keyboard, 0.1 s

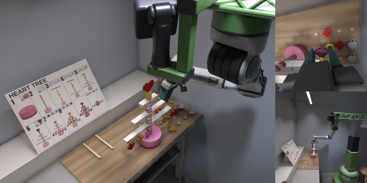R 109 807 1066, -27 96 8, 66 12 74, 43. Base. Camera 962, -3 58 81, 100 4 0

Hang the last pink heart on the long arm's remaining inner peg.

> d12 r4 s17 i3 j3 x6
